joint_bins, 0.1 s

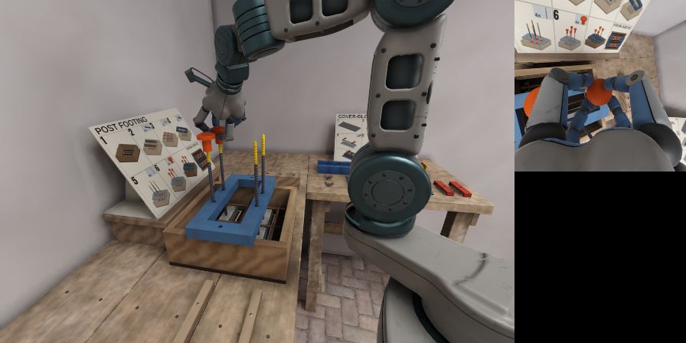R joints 31 -34 -6 112 32 35 100, 626 -217 338, 53 -41 -74, -59 -81 2, 40, tips 0 -29 156, 21 0 155, 0 29 157, -24 0 155. Torso joints 596. Base. Camera 235 330 470, 41 -83 -37, -90 -43 -3

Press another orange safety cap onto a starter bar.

128 128 129 129 127 127 129 39 128 128 128 128 128 128 128 128 128 128 128 128 128 128 128 128
